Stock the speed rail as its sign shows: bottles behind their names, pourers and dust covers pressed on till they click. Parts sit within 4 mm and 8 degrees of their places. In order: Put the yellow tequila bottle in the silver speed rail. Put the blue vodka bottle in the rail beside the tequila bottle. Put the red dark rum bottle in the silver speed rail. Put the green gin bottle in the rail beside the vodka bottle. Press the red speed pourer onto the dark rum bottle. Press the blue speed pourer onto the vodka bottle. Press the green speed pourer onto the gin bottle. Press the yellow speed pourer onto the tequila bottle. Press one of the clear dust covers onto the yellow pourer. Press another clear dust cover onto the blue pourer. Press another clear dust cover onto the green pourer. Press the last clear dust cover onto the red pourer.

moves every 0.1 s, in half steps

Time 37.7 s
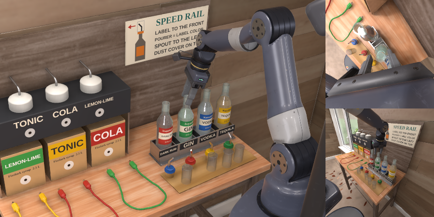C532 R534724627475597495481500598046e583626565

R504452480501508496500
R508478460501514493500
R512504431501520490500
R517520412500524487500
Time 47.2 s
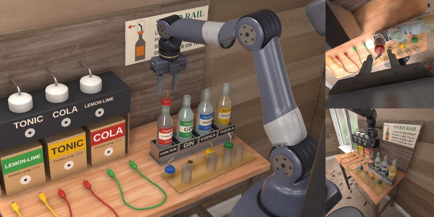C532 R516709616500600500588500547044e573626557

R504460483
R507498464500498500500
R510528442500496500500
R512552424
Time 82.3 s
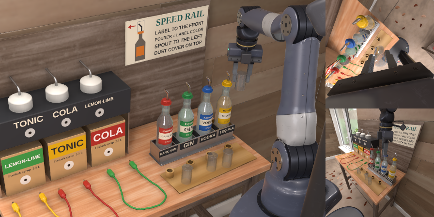C532 R579703630500600500600500497035e598618552

R472448600
R473456593
R479476571
R485498548
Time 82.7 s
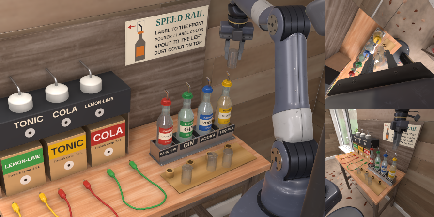C532 R573693649500600499600500497035e594625568

R493516523
R498524509
R500520500
hold
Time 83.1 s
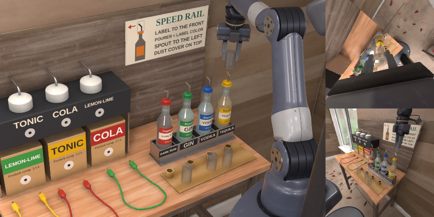C532 R572697652500600500600500497035e593627571

R501502498
hold
hold
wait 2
R501516498
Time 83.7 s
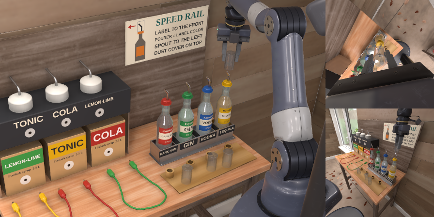C532 R572698652500600500600500497035e593627571

R501534498
R501552498
R500558500
R500552500
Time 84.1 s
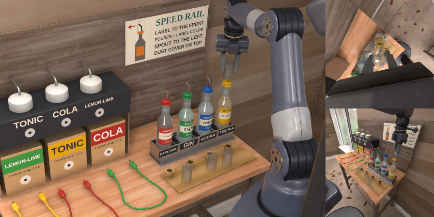C532 R572710652500600499600500497035e592628573

R500536500
R501526498
R501520498
R501518498
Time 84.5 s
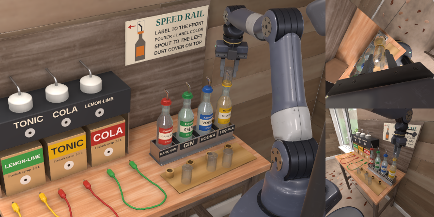C532 R572714652500600500600500497035e592629574

R501526498
hold
R500526500
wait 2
R500518500
R500510500
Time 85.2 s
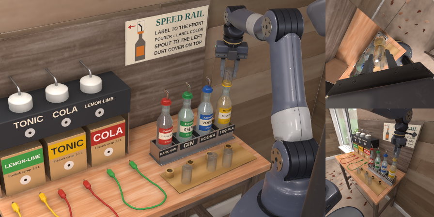C532 R572714652500600500600500496035e592629574

R501500498
R501494498
R500492497
hold
